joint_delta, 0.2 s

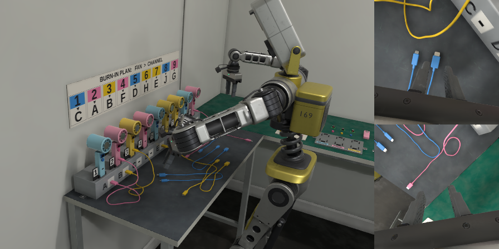R joints 88 73 -83 106 92 -96 -23, 405 -359 233, -1 1 -100, 83 -55 -1, 42. L joints 61 47 -88 111 42 -86 107, 438 228 58, 31 24 -92, 63 -78 1, 27. Torso joints 460. Base. Camera -254 1376 808, 43 -82 -39, -87 -49 6

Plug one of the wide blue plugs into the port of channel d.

R501500500500501499500500 L488484463483434511533501 B500500500
